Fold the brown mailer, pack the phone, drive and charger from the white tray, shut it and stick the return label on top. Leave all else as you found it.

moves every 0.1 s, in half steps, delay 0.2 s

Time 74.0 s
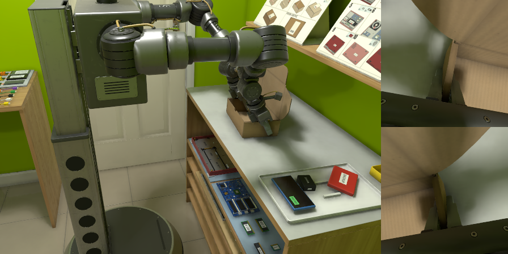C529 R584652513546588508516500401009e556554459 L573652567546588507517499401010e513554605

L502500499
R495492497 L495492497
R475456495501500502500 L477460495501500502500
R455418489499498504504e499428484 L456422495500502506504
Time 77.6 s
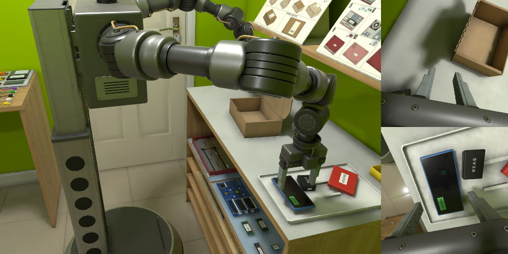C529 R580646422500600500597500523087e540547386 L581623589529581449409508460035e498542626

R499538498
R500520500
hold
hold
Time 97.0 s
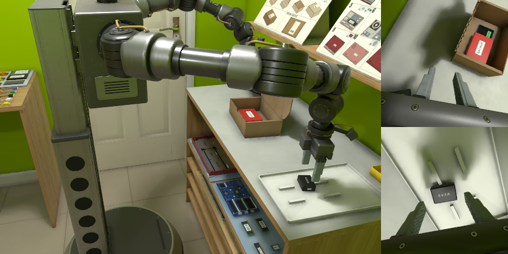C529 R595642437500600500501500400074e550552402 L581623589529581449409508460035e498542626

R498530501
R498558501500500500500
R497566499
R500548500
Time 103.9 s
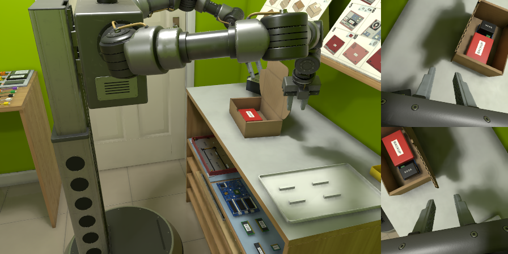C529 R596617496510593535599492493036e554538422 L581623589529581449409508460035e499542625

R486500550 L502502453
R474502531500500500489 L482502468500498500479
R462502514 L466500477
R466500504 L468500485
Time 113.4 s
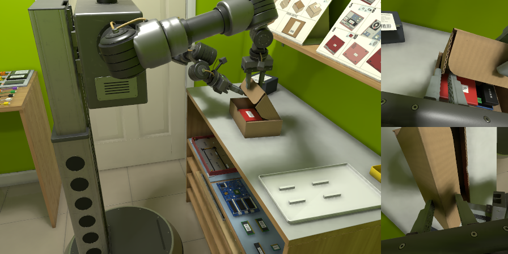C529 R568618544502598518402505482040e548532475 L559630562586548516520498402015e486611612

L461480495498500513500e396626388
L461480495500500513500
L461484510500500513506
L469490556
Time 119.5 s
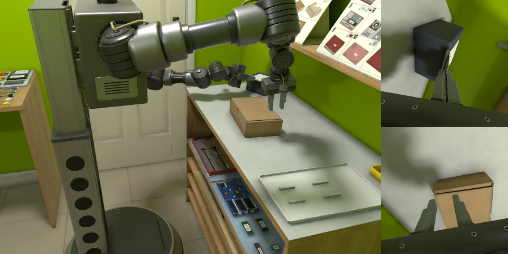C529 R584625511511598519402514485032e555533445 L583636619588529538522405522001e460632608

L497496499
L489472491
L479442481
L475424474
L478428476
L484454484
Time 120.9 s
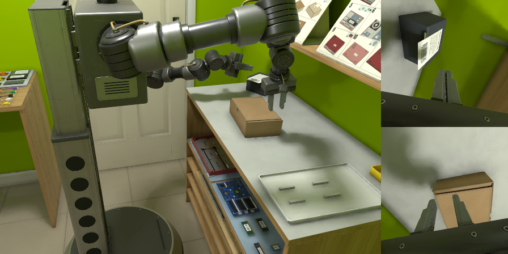C529 R584625511511598519402514485032e555533445 L578626615588529538522405522016e458632610

L507552515
L524524516500500500494
L531504513
L526496511
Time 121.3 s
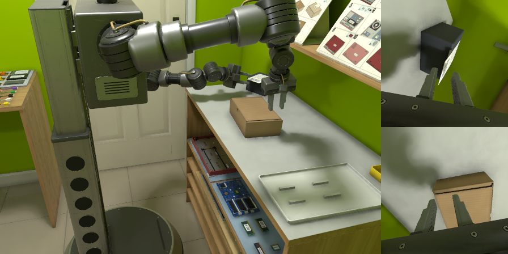C529 R584625511511598519402514485032e555533445 L578637617588529538522405522028e456633609

L514496506
L503496503500500500494
L498500501
L498500501500500500494
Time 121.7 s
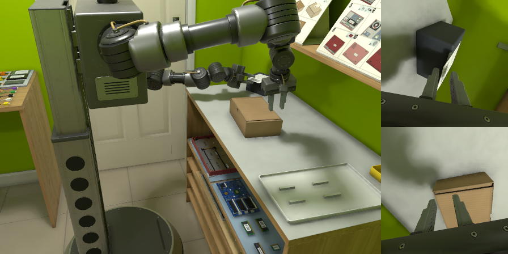C529 R584625511511598519402514485032e555533445 L583637619588529538522405522016e460632609

hold
L500500500500500500497
hold
L500500500500500500497
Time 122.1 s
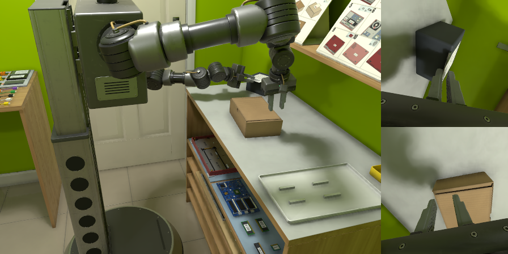C529 R584625511511598519402514485032e555533445 L583637619588529538522405522003e459632609

hold
hold
hold
L491486492
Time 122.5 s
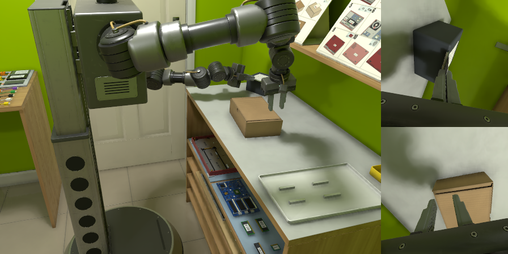C529 R584625511511598519402514485032e555533445 L583636619588528538521405521000e460632609

L485466486
L479446481
L479444481
L482444483
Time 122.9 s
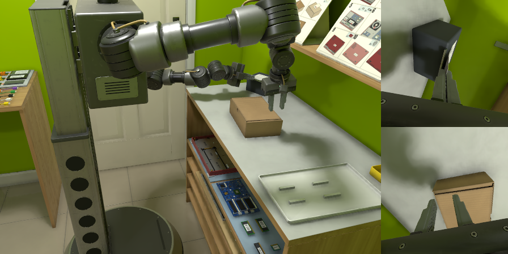C529 R584625511511598519402514485032e555533445 L582632618588529538522405522000e459632610

L487450485
L493470490
hold
hold
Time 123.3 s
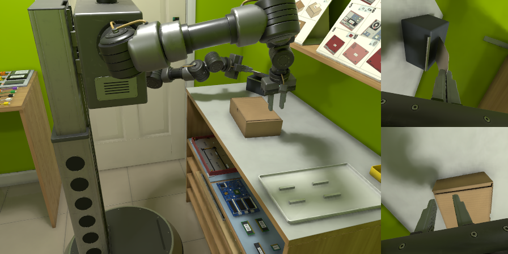C529 R584625511511598519402514485032e555533445 L578622615588529538522405522000e460631611

L500498500
hold
L487498473500510500500
L463498422500530500500
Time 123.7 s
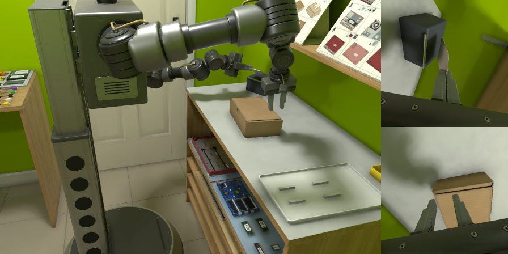C529 R584625511511598519402514485032e555533445 L578621614588529538522405522000e460631611

L441496380500544500500
L432494364499550498500
L434494362499550498500
L435498361500550500500
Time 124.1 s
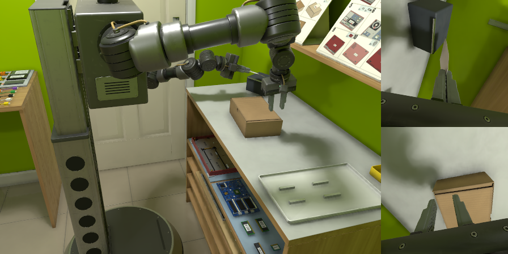C529 R584625511511598519402514485032e555533445 L570620598594529519526405517000e450633614

L448500359500546500500
L467504355500538500500
L496504353500526500500
L524506356500514500500e550544386
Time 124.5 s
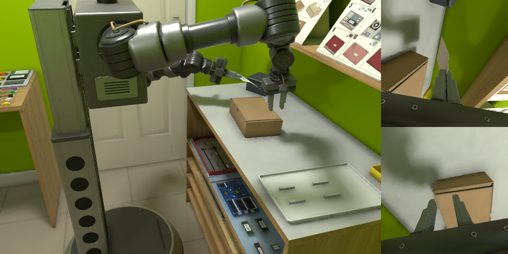C529 R584625511511598519402514485032e555533445 L558620567595529487530405507000e446633614

R495506525499500504500 L538514367e550544365
R485514572495500512500 L535524384e534536368
R474522611493498517500 L520540416
R472526624491498518500 L498556461
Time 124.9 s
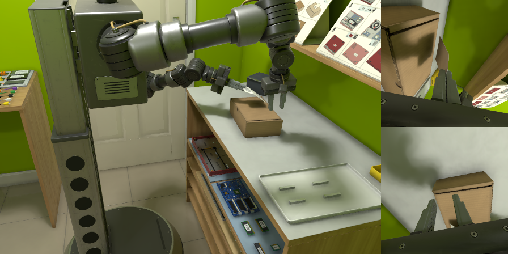C529 R584626514509598519402512485032e555534452 L563622543594529481530405505000e454642590

R477538600494498514500 L484564490
R486552557 L483558499
R497554516 L491540497
R501540497
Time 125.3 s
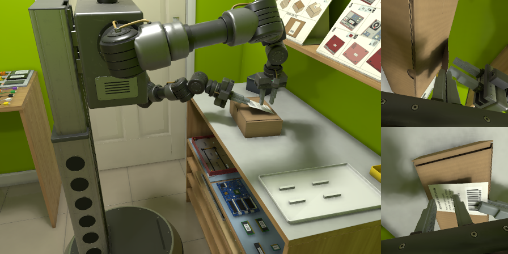C529 R579632535498599514401500483032e550543475 L562633535594529481530405505000e449645584

R501522497500500500500
R500512500 L500500500
hold
hold
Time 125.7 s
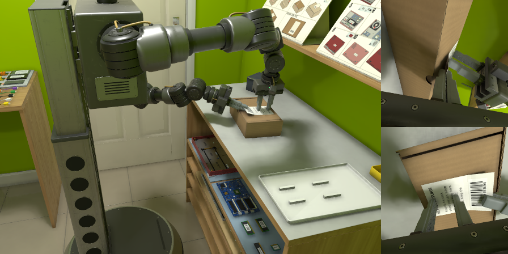C529 R579638536497599514401500484032e550547477 L562637535594529481530405505000e448645583

L500492500500502500514
L494486502
L470478505
R499506498 L442476516500502500512
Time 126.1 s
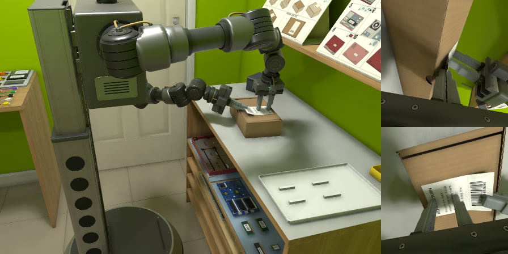C529 R579638536497599514401500484032e550547477 L562637535594530481531405505000e448645584

R490492495 L433476553506508505500
R470476493e507470475 L450476587511514507503
R447478491e510464463 L463476608514518510500
R431496488 L460478613514520512503
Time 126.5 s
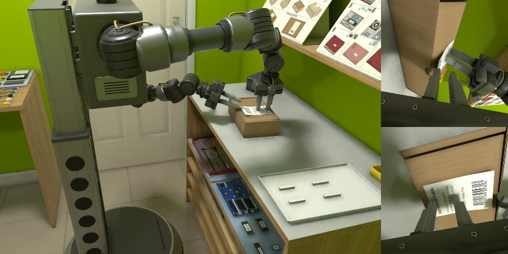C529 R577637536498599514401500483032e551544474 L552632541593531479532405501021e442642599

R444514488 L459478616514520512500
R475520493 L458478614515518514503
R493522498 L459480616515518514500
R500518500 L457480618515520514503
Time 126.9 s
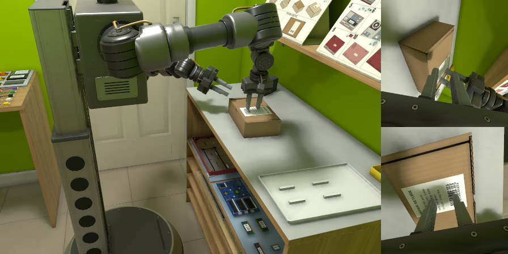C529 R566637534498599514401500484032e552543470 L544627563587540470538408488027e442616636

L457478616513520515500
L461478609512518513500
R500508500 L476486570509512510500
L492496528
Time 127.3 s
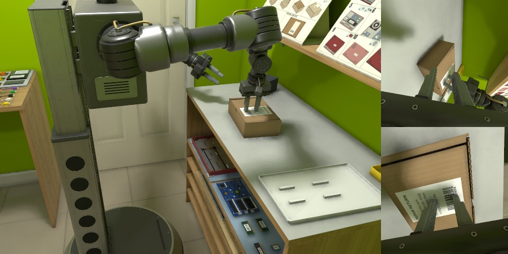C529 R566639534498599514401501484032e552544470 L536623586578551464544414474030e432590653

hold
hold
hold
hold
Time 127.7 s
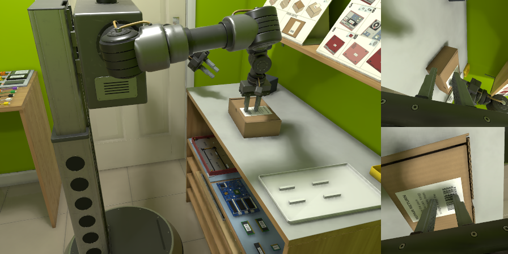C529 R566639534498599514401501484032e552544470 L533621592576554463545416469030e430587654

hold
L504502501
hold
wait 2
R499468490500500500500 L502500499
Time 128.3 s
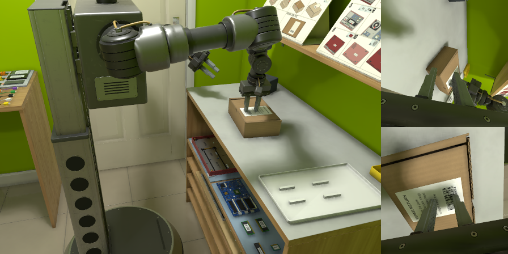C529 R566639534498599514401501484032e552544470 L534622592576554463545416469030e430587654

R498430473501500497500
R497420442504500492500
R493442410504500486500e512446398
R492458394505500484500e510454384
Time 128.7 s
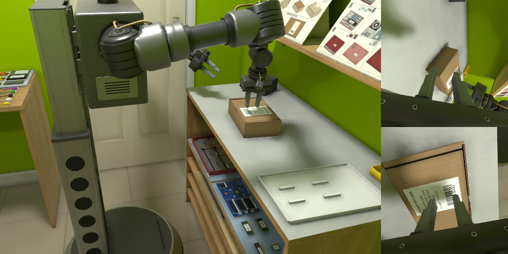C529 R565629529501599514401503484032e553537462 L534622592575554463545416470030e430587654

R493464389505500484500e503460382
R493466391503498484500e496468382
R493466391503498484500e488472382
R493466391503500484500e481474380
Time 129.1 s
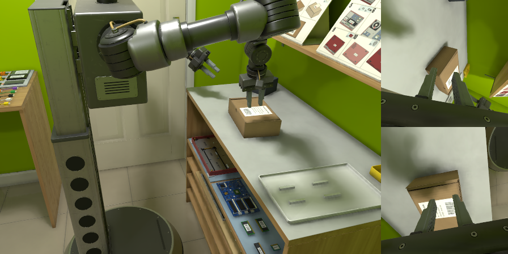C529 R564621507513598518403516484032e554528439 L534622592576554463545416469030e430587654

R491468398503500484500e476478390
R494480433503500491500e480486431
Re491494471
hold
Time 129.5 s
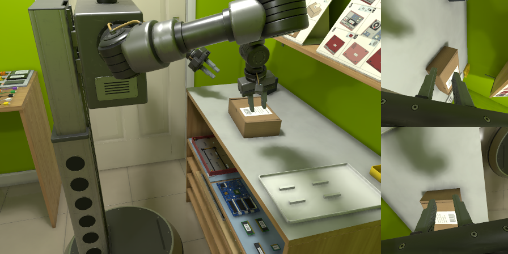C529 R562615487523595521405526484032e550524418 L534621591576554463545416469030e430587654

R501502504498500501500
hold
hold
hold
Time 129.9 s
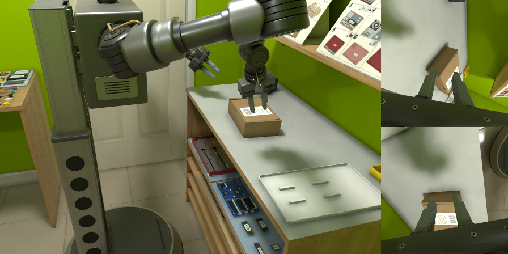C529 R562615488522595521405526484032e550524417 L534622592576554463545416470030e430587654

hold
hold
hold
hold
